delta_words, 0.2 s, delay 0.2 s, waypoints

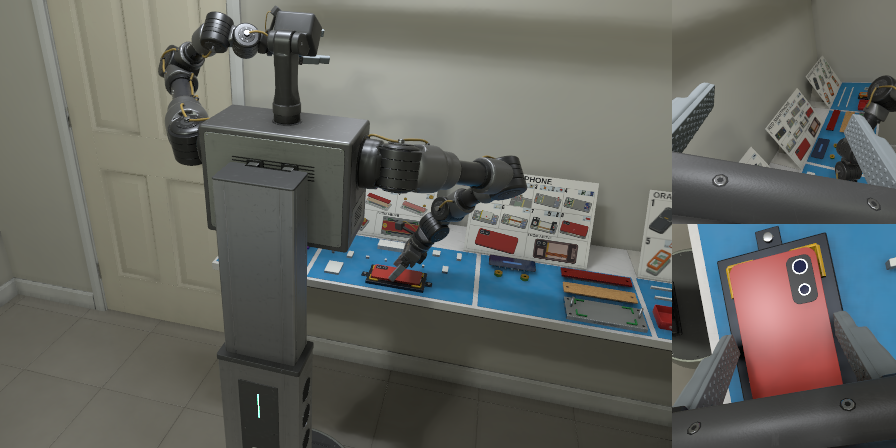R 223 995 1562, -50 86 13, 26 1 96, 80. L -29 298 1600, 98 7 20, 15 42 -89, 110. Base. Camera 1033, 1 47 88, 100 -3 0

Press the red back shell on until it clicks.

R up 3 away 1 tipaway 0 close 40 L right 0 B500500500
